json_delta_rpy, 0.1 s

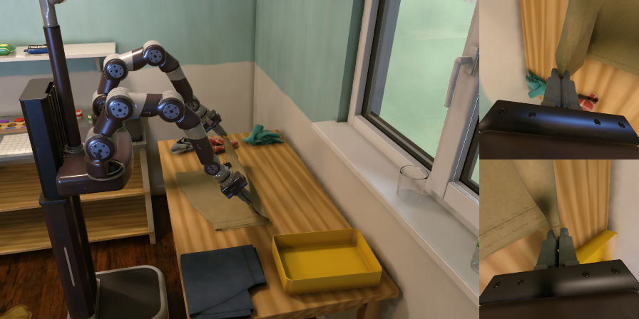R 580 -217 118, 64 -4 -76, 76 -3 64, 9. L 565 218 198, 64 4 -77, -77 6 -64, 5. Base. Camera 213 -1562 1074, 21 85 -49, 97 -23 1

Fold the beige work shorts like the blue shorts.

{"right": {"position": {"x": -4.4, "y": 0.4, "z": -4.0}, "rotation": {"roll": 0.1, "pitch": -0.4, "yaw": 0.0}, "grip": 0.05}, "left": {"position": {"x": -9.7, "y": 0.5, "z": -8.0}, "rotation": {"roll": -0.2, "pitch": -0.3, "yaw": 0.1}, "grip": 0.00}}
